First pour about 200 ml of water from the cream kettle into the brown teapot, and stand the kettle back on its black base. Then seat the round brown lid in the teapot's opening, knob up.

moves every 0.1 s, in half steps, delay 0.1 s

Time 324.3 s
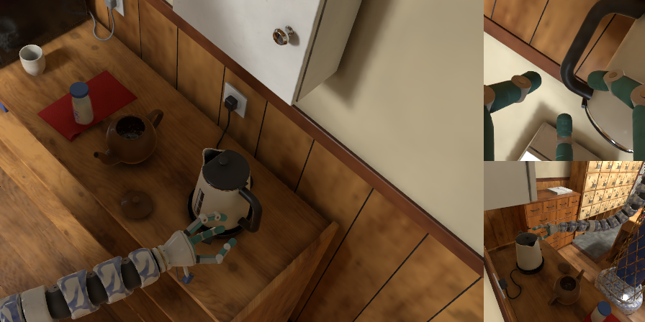C557 R525823405588500548452499588053t500466647i530517647m470517647e401829346

hold
hold
hold
hold
hold
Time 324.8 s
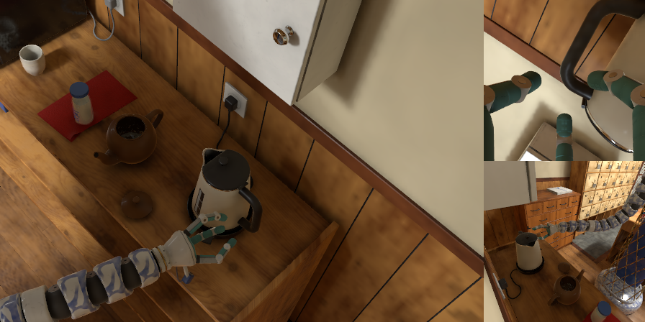C557 R525823405588500548452499588053t500466647i530517647m470517647e401829346

hold
hold
hold
hold
hold
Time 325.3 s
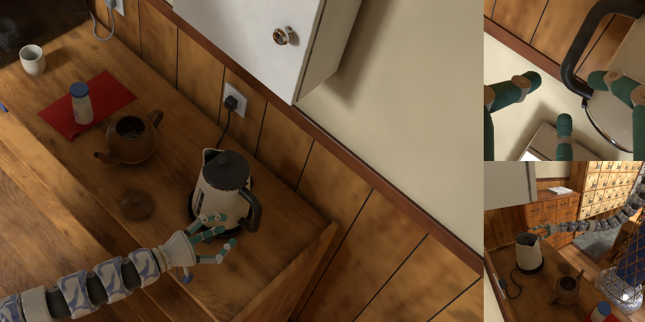C557 R525823405588500548452499588053t500466647i530517647m470517647e401829346

R501504504
R505510509
R506512510
R506510510499500499500
R505510509
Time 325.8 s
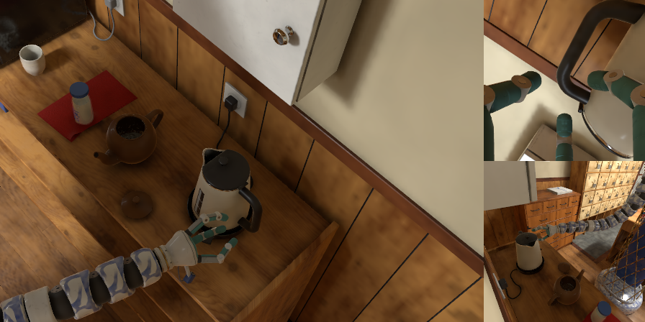C557 R526825406588500548452499588053t500466647i530517647m470517647e404828344

R502518509499500501500
R501518507e518484484
R505510506e522476483
R508508509499500499500e528470483
R511506512e529468493
